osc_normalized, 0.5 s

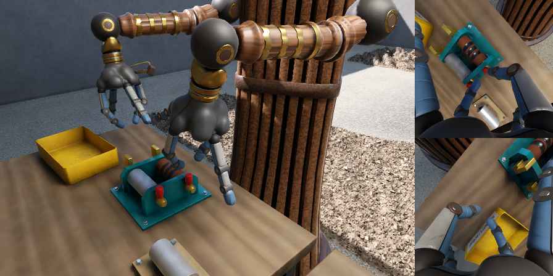R 296 -422 117, 11 21 -97, 87 -49 0, 26, tips 0 -23 179, 144 0 160, 0 23 179, -144 0 160. L 462 -127 134, -15 -27 -95, -87 49 0, 30, tips 0 25 179, 146 0 157, 0 -24 179, -143 0 160. Base. Camera 983 135 482, -82 -34 -45, -38 93 -1

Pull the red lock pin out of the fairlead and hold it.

[0.007, -0.006, -0.005, 0.001, 0.001, 0.000, 0.74, 0.000, 0.000, 0.000, 0.000, 0.000, 0.000, 0.000, 0.000, 0.000, 0.000, 0.000, 0.000, 0.007, -0.006, -0.004, 0.001, 0.001, 0.000, 0.69, 0.000, 0.000, 0.000, 0.000, 0.000, 0.000, 0.000, 0.000, 0.000, 0.000, 0.000, 0.000, -0.004, -0.004, -0.001]
